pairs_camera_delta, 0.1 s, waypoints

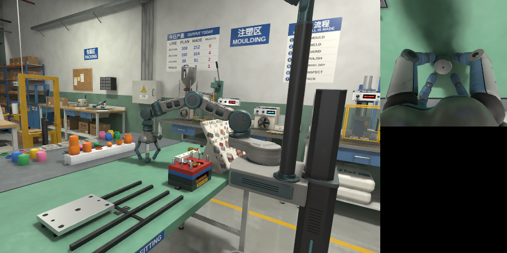R -256 183 1254, -5 99 15, -98 -1 -22, 58, tips 0 -39 157, 38 0 157, 0 38 158, -38 0 157. Base. Camera 1207, 5 -99 -15

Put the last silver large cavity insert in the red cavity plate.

position x=+0 y=+6 z=+1 rotation rx=+0.0 ry=+0.0 rz=+0.1 grip=-1 thumb thumb_x=+0 thumb_y=+0 thumb_z=+0 index index_x=+1 index_y=+0 index_z=+0 middle middle_x=+0 middle_y=+0 middle_z=+0 ring ring_x=+0 ring_y=+0 ring_z=+0 | base forward=+0 left=+0 turn_left=+0.0
